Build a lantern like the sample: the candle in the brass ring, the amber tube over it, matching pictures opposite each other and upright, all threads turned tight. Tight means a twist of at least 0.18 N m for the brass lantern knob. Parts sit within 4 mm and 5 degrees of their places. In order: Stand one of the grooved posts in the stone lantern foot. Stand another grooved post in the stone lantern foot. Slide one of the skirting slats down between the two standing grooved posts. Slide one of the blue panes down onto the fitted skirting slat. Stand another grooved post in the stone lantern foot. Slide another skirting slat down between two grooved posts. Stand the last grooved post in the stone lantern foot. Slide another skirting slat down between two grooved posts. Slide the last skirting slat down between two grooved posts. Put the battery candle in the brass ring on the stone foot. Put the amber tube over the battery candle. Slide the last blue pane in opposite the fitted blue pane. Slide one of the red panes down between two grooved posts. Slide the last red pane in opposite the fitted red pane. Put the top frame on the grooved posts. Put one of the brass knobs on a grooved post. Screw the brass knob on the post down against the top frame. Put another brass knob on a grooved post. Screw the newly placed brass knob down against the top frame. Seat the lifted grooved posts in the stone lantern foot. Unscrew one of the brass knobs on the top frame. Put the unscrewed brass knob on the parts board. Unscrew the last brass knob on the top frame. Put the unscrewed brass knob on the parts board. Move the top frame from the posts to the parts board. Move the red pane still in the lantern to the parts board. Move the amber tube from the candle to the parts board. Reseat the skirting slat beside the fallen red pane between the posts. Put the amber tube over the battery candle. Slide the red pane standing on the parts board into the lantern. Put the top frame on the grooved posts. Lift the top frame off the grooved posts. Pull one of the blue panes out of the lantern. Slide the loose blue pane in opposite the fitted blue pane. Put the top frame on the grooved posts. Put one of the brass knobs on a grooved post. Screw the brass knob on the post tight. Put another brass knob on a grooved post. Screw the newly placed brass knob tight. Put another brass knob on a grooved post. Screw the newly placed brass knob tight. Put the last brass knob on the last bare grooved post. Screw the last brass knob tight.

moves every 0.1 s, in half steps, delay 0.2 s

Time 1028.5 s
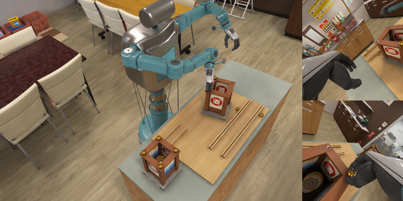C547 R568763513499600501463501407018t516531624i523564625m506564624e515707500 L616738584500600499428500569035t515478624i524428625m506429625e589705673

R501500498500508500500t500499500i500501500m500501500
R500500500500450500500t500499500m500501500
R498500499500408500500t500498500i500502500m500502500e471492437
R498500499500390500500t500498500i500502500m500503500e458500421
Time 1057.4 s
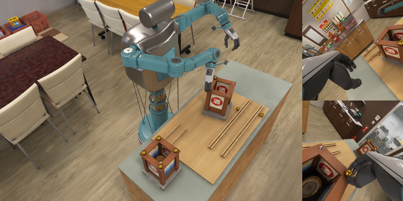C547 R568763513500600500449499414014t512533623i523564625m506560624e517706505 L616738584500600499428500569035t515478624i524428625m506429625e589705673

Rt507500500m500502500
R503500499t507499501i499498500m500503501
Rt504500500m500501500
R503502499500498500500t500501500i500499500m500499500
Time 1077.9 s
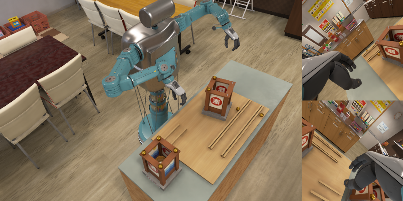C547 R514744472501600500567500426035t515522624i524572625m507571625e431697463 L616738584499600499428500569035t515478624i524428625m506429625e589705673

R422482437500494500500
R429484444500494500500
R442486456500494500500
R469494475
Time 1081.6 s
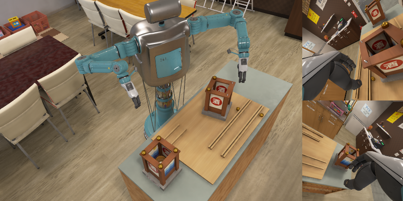C547 R455738469500600500541500409035t515522624i524572625m507571625e380704524 L622763528505600496512503599040t515481624i524425625m506426625e630707625

L507558471498538493500
L507558471498538493500
L507558471498536495500e500516451
L506560474498536495500
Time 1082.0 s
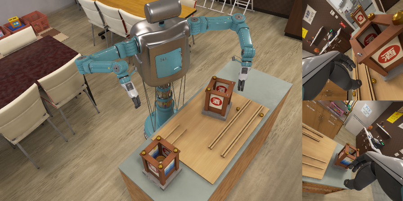C547 R455738469500600500541500409035t515522624i524572625m507571625e380704524 L624775521508599493539503592040t515481624i524425625m506426625e631710616

L505560476498536493500
L502562484498538493500
L502564490498538493500
L501570496498534495500
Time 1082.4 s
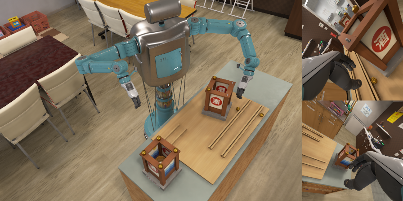C547 R455738469500600500541500409035t515522624i524572625m507571625e380705524 L625788515509599490562502579040t515481624i524425625m506426625e631715605

L500576500498530495500
L501574503500522496500
L500562500499514497500
L500536500
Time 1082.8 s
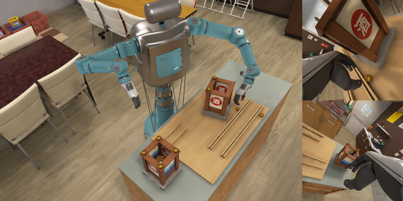C547 R455738469500600500541500409035t515522624i524572625m507571625e380705524 L625804515510599487579501562040t515481624i524425625m506426625e628725597

hold
hold
L500500500
hold
hold
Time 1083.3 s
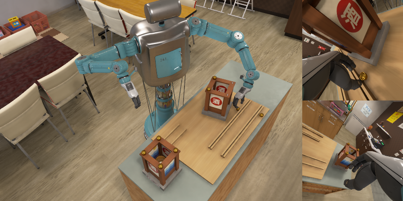C547 R455738469500600500541500409035t515522624i524572625m507571625e380705524 L625810515510598486581500559040t515481624i524425625m506426625e626730594

hold
L500512500e497500492
L500526500
L500532500
L500532500
L502530501501500498500
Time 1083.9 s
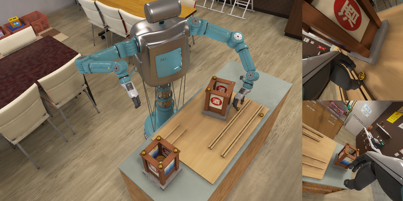C547 R455738469500600500541500409035t515522624i524572625m507571625e380704524 L625813515510598486581500559040t515481624i524425625m506426625e625731592

L502530501
L500518500
L500506500
L500502500i500500501
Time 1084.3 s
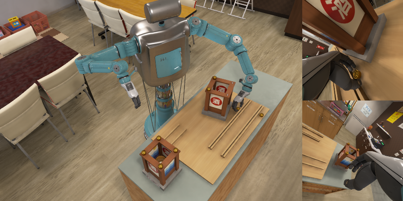C547 R455738469500600500541500409035t515522624i524572625m507571625e380704524 L625819515510598486581500559040t515481624i524425625m506426625e622735590

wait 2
Lt500495500i500504500m500504500
Li500505500
Lm500504500
Lt500496500i500505500m500504500
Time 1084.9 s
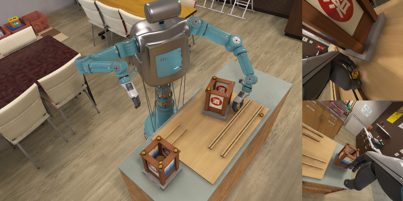C547 R455738469500600500541500409035t515522624i524572625m507571625e380704524 L625820515510598486581500559038t515480624i524427625m506427625e622735590

Li500506499m500504500
Lt500497500m500504500
Lt500497500i500506499m500504500
Lt500497500i500504500m500504500
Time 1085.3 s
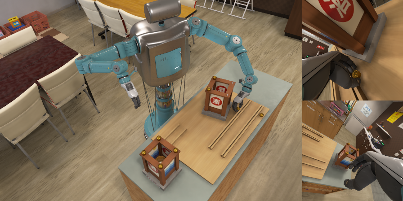C547 R455738469500600500541500409035t515522624i524572625m507571625e380704524 L625820514510598486581500559029t515474624i524430626m506432625e622735590

Lt500496500i500504500m500504500
Li500504500m500504500
Lt499501500i500505500m500499500
Li500506500m500499500
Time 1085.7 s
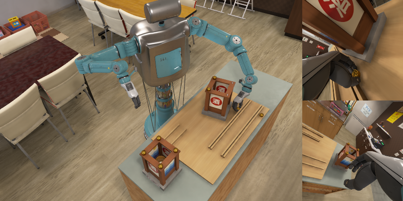C547 R455738469500600500541500409035t515522624i524572625m507571625e380704524 L625820514510598486581500559022t516472624i524433625m506436625e622735590

Li500506500
Li500508499
Li499509499
Lt500498500i499504499m500501500
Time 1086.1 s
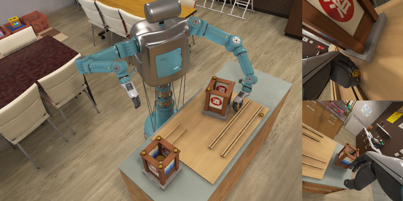C547 R455738469500600500541500409035t515522624i524572625m507571625e380704524 L625819514510598486581500559022t515473624i524435626m506436625e622735590

Lt501490498i498506498m500504499
Lt502482495i498509496m500507497
Lt503479493i498512496m500509496
Lt502481494
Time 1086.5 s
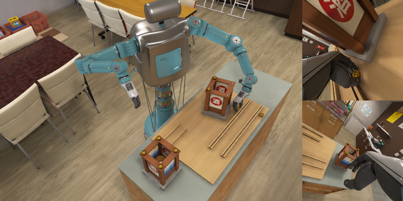C547 R455738469500600500541500409035t515522624i524572625m507571625e380704524 L625820514510598486581500559020t514473625i524438626m506437625e622735590

Li498514496
Lm499508497
hold
hold
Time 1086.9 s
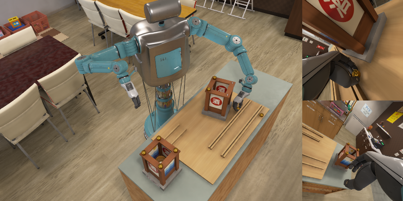C547 R455738469500600500541500409035t515522624i524572625m507571625e380704524 L625820514510598486581500559017t514470624i524438626m507438625e622735590

L503486503
L503470503
L501458498
L498462499
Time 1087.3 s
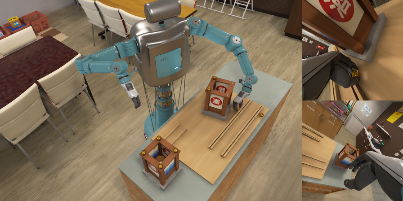C547 R455738469500600500541500409035t515522624i524572625m507571625e380704524 L625819515510599486581500559017t514470624i525438626m506439625e623735590

L500474500t504481494
hold
hold
hold
